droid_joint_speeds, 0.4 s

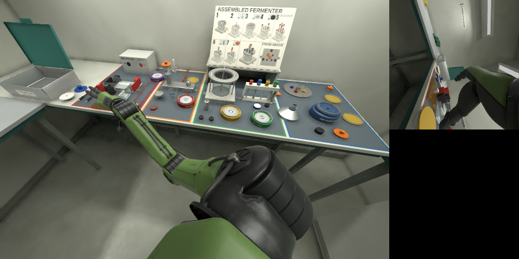R joints 35 2 91 -48 -40, 740 -201 108, 68 -42 -61, 73 51 46, 96, tips 16 -10 123, 21 109 123, 4 153 102, -18 145 97. Torso joints 625. Base. Camera 101 -59 517, 43 -50 -75, -76 -65 0

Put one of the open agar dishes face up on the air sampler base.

[-0.15, 0.02, -0.09, 0.43, -0.64, 0.00, 0.000, 0.000, 0.000, 0.000, 0.000, 0.000, 0.000, 0.000, 0.000, 0.000, 0.000, 0.000, 0.000, 0.000, 0.000, 0.000]
